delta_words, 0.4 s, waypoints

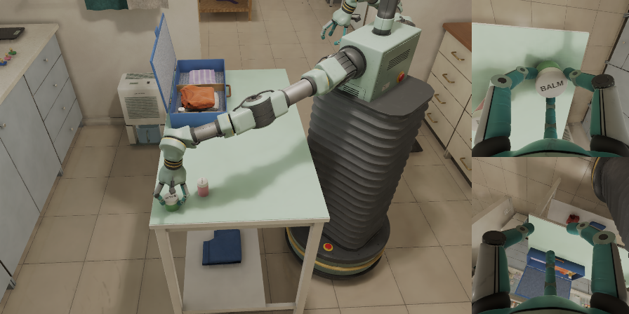R 453 776 1756, -32 93 16, -22 9 -97, 60, tips 0 -38 147, 33 19 147, -33 19 147. L -229 973 889, -14 99 -9, -79 -17 -59, 47, tips 0 32 146, 27 -15 146, -27 -15 146. Base. Camera 1855, 0 66 75, 100 1 0

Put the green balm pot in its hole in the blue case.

R right 1 away 1 tipaway 0 open 1t500500500i500500500m500500500 L up 4 close 15t500491497i486508494m514507494 B500500500
